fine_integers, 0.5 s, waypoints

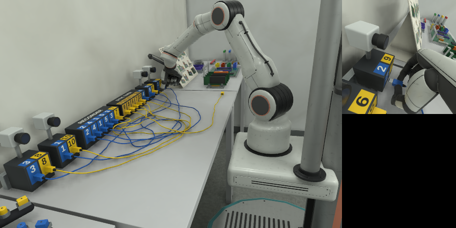R 655 -456 31, 37 -3 -93, -3 -100 2, 2, tips 24 49 154, 26 81 157, 9 64 89, -15 61 79, -31 59 72. Base. Camera 86 891 429, 35 -87 -36, -94 -34 -8
65514,-45578,3128,30621,-387,5913,173,2424,4933,15448,2565,8106,15680,950,6364,8896,-1474,6119,7931,-3135,5930,7232,0,0,0

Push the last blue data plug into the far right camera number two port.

66793,-45658,2983,30662,-407,5843,0,2448,5485,15238,2664,7504,15379,948,6351,8916,-1474,6137,7906,-3055,5891,7284,-23,-7,3
